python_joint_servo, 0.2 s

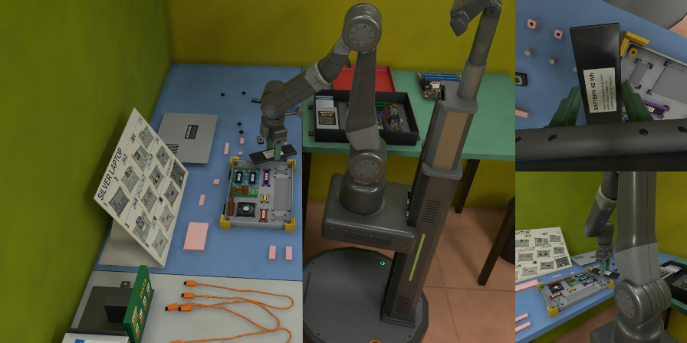R joints -3 16 115 0 48 -33, 372 -52 61, 0 0 -100, -58 81 -1, 52. Torso joints 373. Base. Camera 95 1314 1151, 18 -74 -65, -97 -24 0
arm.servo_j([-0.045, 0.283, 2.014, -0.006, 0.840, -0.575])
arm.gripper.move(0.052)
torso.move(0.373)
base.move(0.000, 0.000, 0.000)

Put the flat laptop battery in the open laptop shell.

arm.servo_j([-0.219, 0.232, 2.074, 0.000, 0.835, -0.777])
arm.gripper.move(0.042)
